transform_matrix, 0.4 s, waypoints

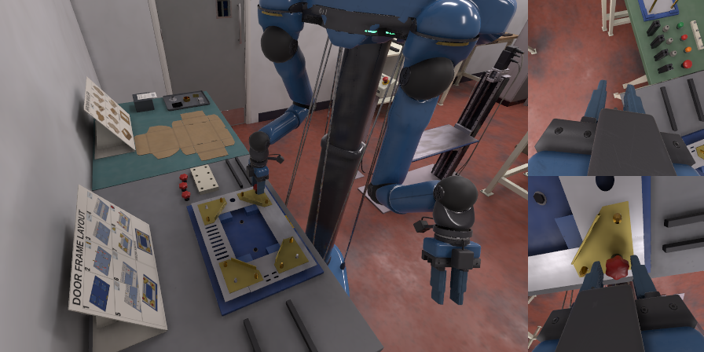R 174 -220 78, 0 -1 -100, -51 -86 0, 46. L 394 445 285, 48 33 -81, 57 -82 0, 30. Base. Camera 874 281 861, -64 -43 -64, -58 81 3
right matrix: 0.863 -0.505 0.004 0.174 -0.505 -0.863 -0.006 -0.220 0.006 0.003 -1.000 0.078; gripper: 0.046
left matrix: 0.666 0.572 0.479 0.394 0.464 -0.820 0.334 0.445 0.584 0.000 -0.812 0.285; gripper: 0.030
base: 0.000 0.000 0.000

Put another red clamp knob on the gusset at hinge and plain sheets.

right matrix: 0.861 -0.508 0.003 0.176 -0.508 -0.861 -0.007 -0.220 0.006 0.005 -1.000 0.093; gripper: 0.050
left matrix: 0.666 0.572 0.479 0.395 0.465 -0.820 0.333 0.446 0.584 0.001 -0.812 0.285
